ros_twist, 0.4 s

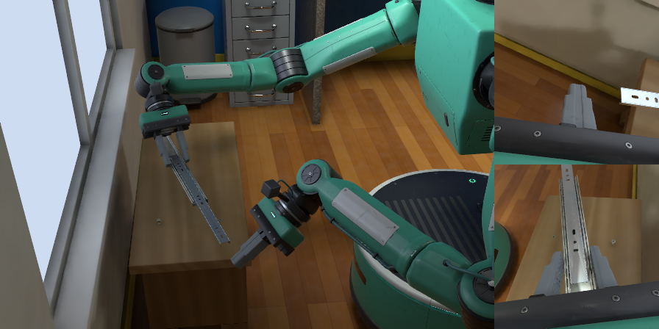R 722 -33 516, -24 75 -62, 95 31 0, 35. L 601 318 506, 75 23 -62, 30 -95 0, 0. Camera 641 1215 1300, -5 -84 -54, -100 8 -2

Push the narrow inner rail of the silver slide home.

right_twist: {linear: {x: 0.001, y: -0.002, z: 0.001}, angular: {x: 0.00, y: 0.00, z: 0.00}}
right_gripper: {position: 0.025}
left_twist: {linear: {x: 0.018, y: -0.027, z: 0.006}, angular: {x: 0.00, y: 0.00, z: 0.00}}
left_gripper: {position: 0.000}
